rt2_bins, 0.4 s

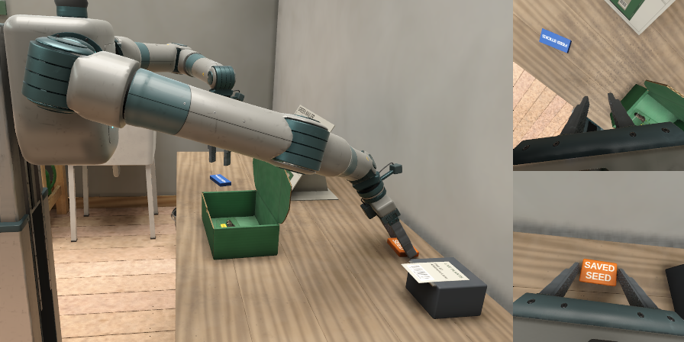R 868 -72 20, 57 -5 -82, -9 -100 0, 93. L 413 300 151, 0 0 -100, 74 -68 0, 46. Base. Camera 247 -1040 542, 20 93 -30, 98 -20 5

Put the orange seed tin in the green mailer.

0 128 127 128 128 128 128 82 128 128 128 128 128 128 163 128 128 128
